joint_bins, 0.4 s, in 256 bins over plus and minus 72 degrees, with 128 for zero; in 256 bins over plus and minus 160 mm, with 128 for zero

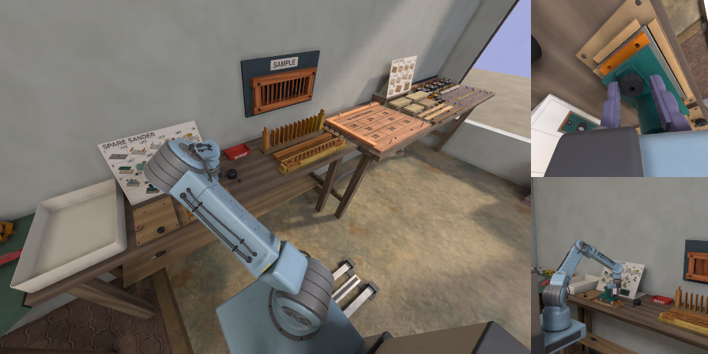R joints -31 54 -46 91 27 66 69, 624 31 70, -1 0 -100, -89 45 1, 34. Torso joints 527. Base. Camera 10 141 686, 61 -38 -70, -53 -85 0

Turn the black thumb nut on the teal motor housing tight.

141 119 155 128 108 115 60 121 128 128 128 128
